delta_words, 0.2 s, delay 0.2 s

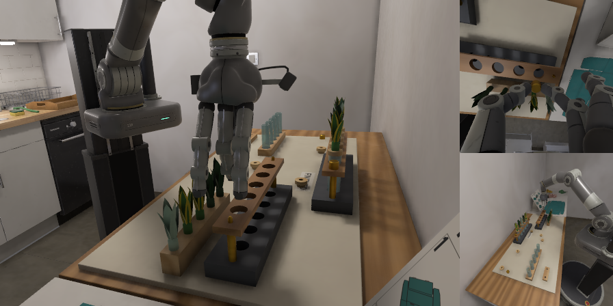R -3 186 517, -1 100 -4, -23 -4 -97, 16, tips 0 -21 175, 30 94 176, 0 18 178, -30 95 176. Camera 380, -2 30 95, 100 5 0

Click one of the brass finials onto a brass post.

R left 11 down 21 near 50 ccw 9 close 15t500510496i500500500m500485494r500500500
